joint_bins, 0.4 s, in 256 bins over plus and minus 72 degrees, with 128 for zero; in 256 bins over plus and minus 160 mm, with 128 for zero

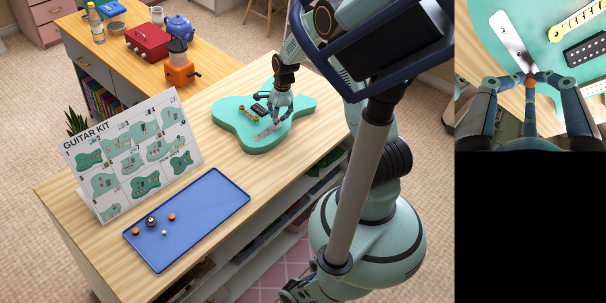R joints 19 36 109 3 31 41, 450 -155 88, 0 0 -100, 45 -89 0, 18, tips 0 -17 146, 15 8 146, -15 8 146. Torso joints 321. Base. Camera -225 743 1105, 49 -47 -74, -68 -73 1

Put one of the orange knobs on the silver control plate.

128 129 128 128 127 128 6 128 128 128 128 128 128 128 128 128 128 128 128 128
